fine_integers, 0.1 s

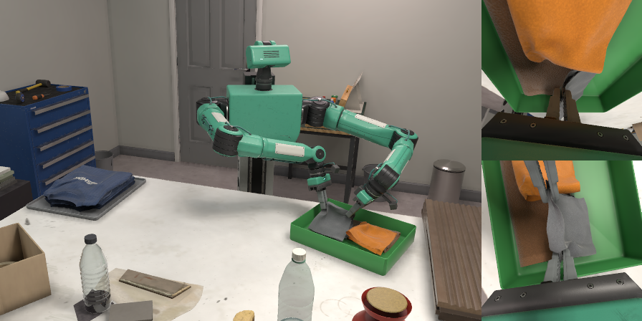R 464 202 891, 34 18 -92, 72 -69 13, 7. L 539 285 893, -27 -47 -84, 72 -68 14, 7. Base. Camera 2039 -301 1687, -93 10 -35, 10 100 2
46382,20236,89056,-27959,-12350,-6132,655,53947,28470,89254,25248,10253,-6356,740,0,0,0

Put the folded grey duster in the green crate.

46292,20247,88944,-27956,-12347,-6190,778,53914,28529,89153,25259,10244,-6306,792,-1,-5,-2
